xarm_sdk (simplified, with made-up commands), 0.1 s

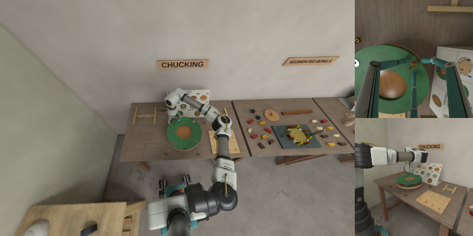R 611 -69 111, 0 0 -100, 80 -60 0, 47, tips 0 -30 200, 26 15 200, -26 15 200. Base. Head -10 58. Camera 91 -18 1006, 52 -9 -85, -17 -98 0
arm.set_servo_cartesian([610.9, -68.7, 110.7, -180.0, 0.1, 53.3])
arm.set_gripper_position(228)
arm.move_thumb(0.0, -29.6, 199.5)
arm.move_index(26.1, 15.2, 199.9)
arm.move_middle(-25.7, 15.0, 199.5)
base.move(0.0, 0.0, 0.0)
head.move(-10.0, 58.0)

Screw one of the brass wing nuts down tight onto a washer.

arm.set_servo_cartesian([610.2, -68.4, 110.5, -179.9, 0.0, 89.3])
arm.set_gripper_position(229)
arm.move_thumb(0.0, -29.9, 200.0)
arm.move_index(26.0, 15.2, 199.9)
arm.move_middle(-25.9, 15.6, 199.8)
base.move(-0.1, 0.2, 0.0)
head.move(-9.9, 58.0)
